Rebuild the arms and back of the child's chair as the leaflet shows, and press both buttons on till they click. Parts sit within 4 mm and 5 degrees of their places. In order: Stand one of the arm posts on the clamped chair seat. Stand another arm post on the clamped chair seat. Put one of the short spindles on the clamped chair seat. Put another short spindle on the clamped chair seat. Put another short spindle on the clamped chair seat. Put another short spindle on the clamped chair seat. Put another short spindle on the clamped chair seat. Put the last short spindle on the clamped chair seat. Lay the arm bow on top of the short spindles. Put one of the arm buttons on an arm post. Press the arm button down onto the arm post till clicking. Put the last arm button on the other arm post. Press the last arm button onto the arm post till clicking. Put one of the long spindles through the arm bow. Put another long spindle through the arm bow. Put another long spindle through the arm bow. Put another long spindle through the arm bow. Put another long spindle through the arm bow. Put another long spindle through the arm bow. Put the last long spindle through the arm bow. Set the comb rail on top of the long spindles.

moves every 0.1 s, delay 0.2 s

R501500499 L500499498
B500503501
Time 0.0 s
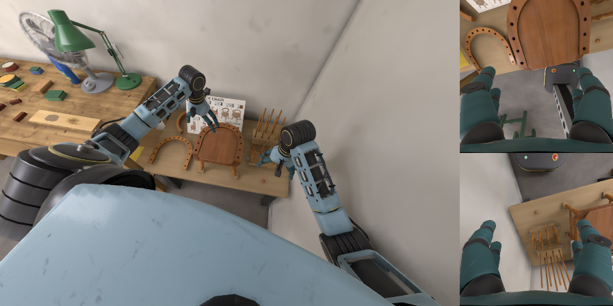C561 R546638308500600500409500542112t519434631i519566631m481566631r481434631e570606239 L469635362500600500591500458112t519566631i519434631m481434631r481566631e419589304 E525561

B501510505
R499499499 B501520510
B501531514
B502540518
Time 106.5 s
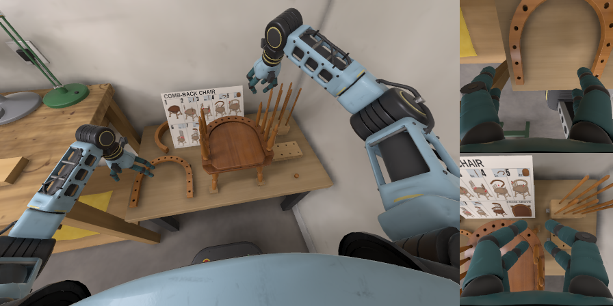C554 R528581388493591542599500517024t519480631i519520631m481520631r481480631e578551307 L403637322500600500599500514112t519566631i519434631m481434631r481566631e393592246 E492554

hold
hold
hold
B503498500
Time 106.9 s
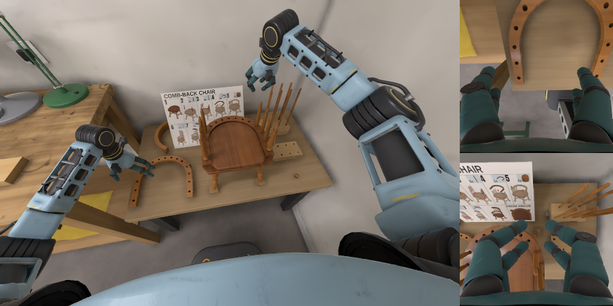C554 R528582391493590543599500517024t519480631i519520631m481520631r481480631e577551308 L403637322500600500599500514112t519566631i519434631m481434631r481566631e392592246 E492554

B513491500
B525481500
B536473501
B541469500
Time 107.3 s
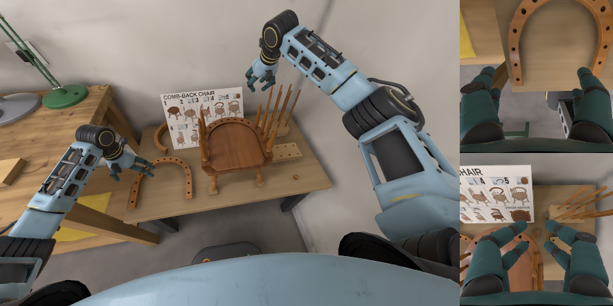C554 R529581392493590543599500517024t519480631i519520631m481520631r481480631e578551310 L404637323501600500599499514112t519566631i519434631m481434631r481566631e394592249 E492554

B541469500
B534474500
B523482501
B510492500
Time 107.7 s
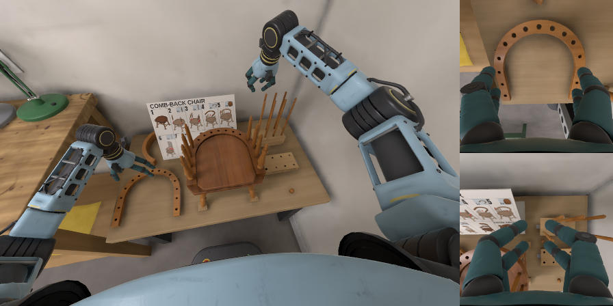C555 R528582390492590542599500517024t519480631i519520631m481520631r481480631e576551306 L403637321500600499599500514112t519566631i519434631m481434631r481566631e392592245 E492554

hold
hold
hold
hold
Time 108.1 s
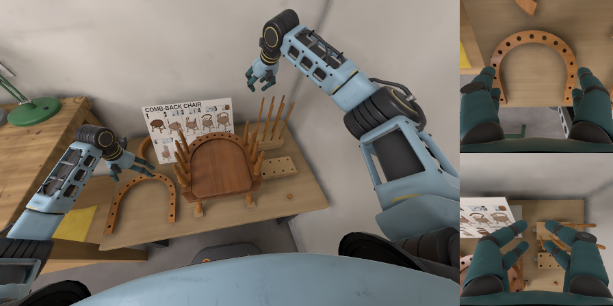C554 R528581391493590543599500517024t519480631i519520631m481520631r481480631e577551308 L403637322500600500599500514112t519566631i519434631m481434631r481566631e393592246 E492554

hold
hold
hold
hold
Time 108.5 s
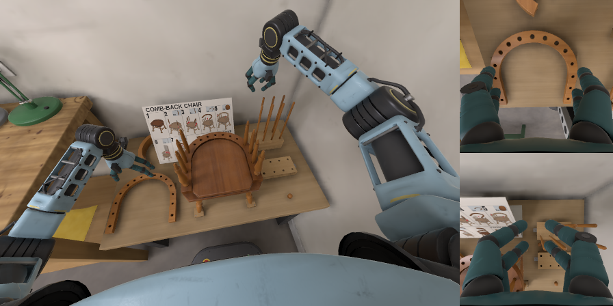C554 R528582391493590543599500517024t519480631i519520631m481520631r481480631e577551307 L403637322500600500599500514112t519566631i519434631m481434631r481566631e392592246 E492554

hold
hold
L499501500500503500500t500488500i500512500m500512500r500488500
L497503501500507500500
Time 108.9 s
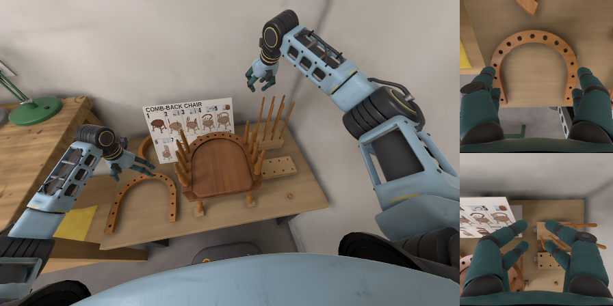C554 R528582391493590543599500517024t519480631i519520631m481520631r481480631e577551307 L403637322500600500599500514112t519566631i519434631m481434631r481566631e393592246 E492554

L495505503500513500500t500489500i500511500m500511500r500489500
L493507504500517500500t500489499i500510499m500510499r500490499
L492509505500520500500t500489500i500511500m500511500r500489500
L491510506501522500500t500489500i500511500m500511500r500489500
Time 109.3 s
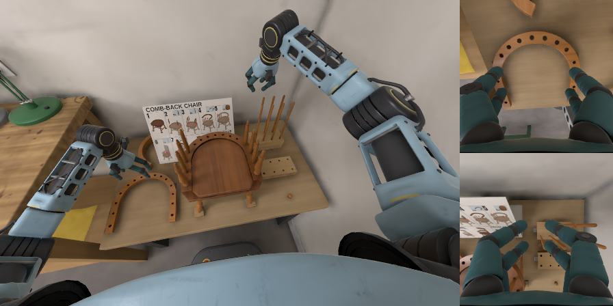C554 R528582391493590543599500517024t519480631i519520631m481520631r481480631e577551308 L402639323500600499600500502089t519552631i519447631m481447631r481553631e392591247 E492554

L491511506501523500500t500488500i500512500m500512500r500488500
L490511506501523500500t500489500i500511500m500511500r500488500
L490511506500524501500t500495500i500510500m500510500r500490500
L490510506500524501500t500496500i500505500m500505500r500495500
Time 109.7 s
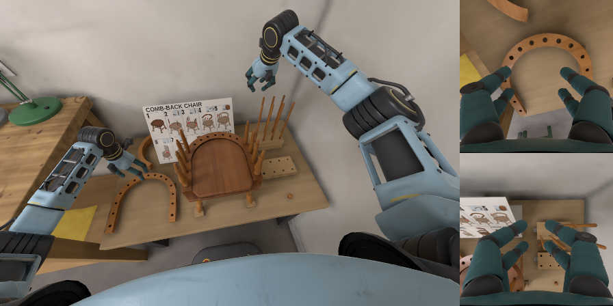C554 R528582391493590543599500517024t519480631i519520631m481520631r481480631e577551307 L399642325501600500597499477061t519537631i519460631m481460631r481540631e392590249 E492554

L491511506500524500500t500499500i500501500m500501500r500499500
L491510506501523500500t500491498i500511498m500511498r500488498
L491511506501523500500t500499500i500501500m500501500r500499500
L490510506501523500500t500491499i500514498m500514498r500486498
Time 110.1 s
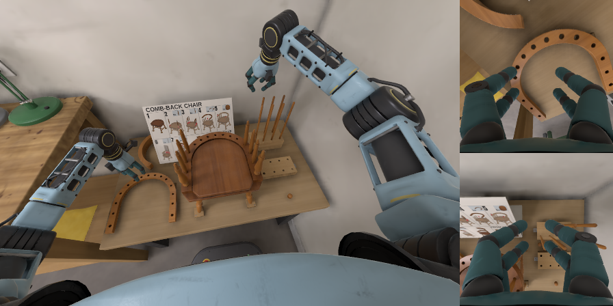C554 R528582391493590543599500517024t519480631i519520631m481520631r481480631e577551307 L396646327500600499587499451051t519533631i519466631m481466631r481534631e392589251 E492554

L490510507501523500500t500503501i500497501m500497501r500503501
L490511506500523500500i500497500m500497500
L491510506500523501500
L492510505501521501500r500504500
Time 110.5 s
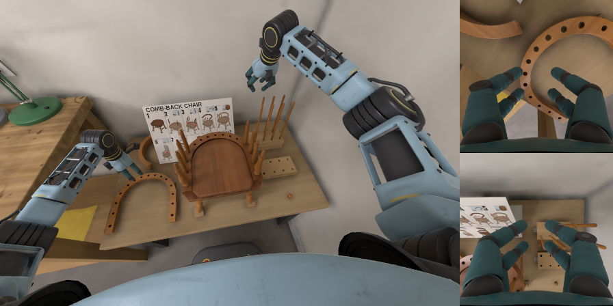C554 R528582391493590543599500517024t519480631i519520631m481520631r481480631e577551307 L392650330501600500572499430045t519531631i519470631m481470631r481529631e393588253 E492554

L493511504501518501500
L495512503501513500500
L497515502500509500500
L498516501500505500500
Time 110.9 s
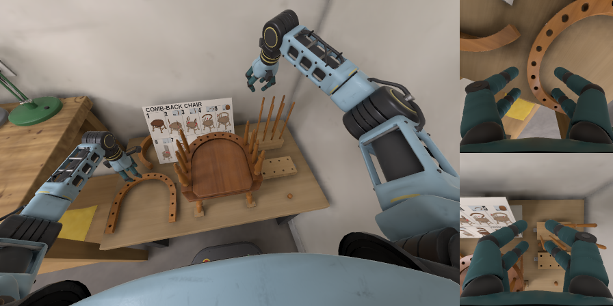C554 R528582391493590543599500517024t519480631i519520631m481520631r481480631e577551307 L389654331500600500555500416050t519533631i519467631m481467631r481533631e394588255 E492554

L499516500
L500515499
L501510499
hold
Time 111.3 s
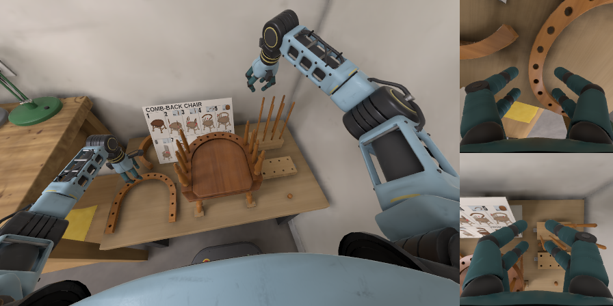C554 R528582391493590543599500517024t519480631i519520631m481520631r481480631e577551307 L389660332500600500551500414050t519533631i519467631m481467631r481533631e396589257 E492554

hold
L500500499500501500500
hold
hold
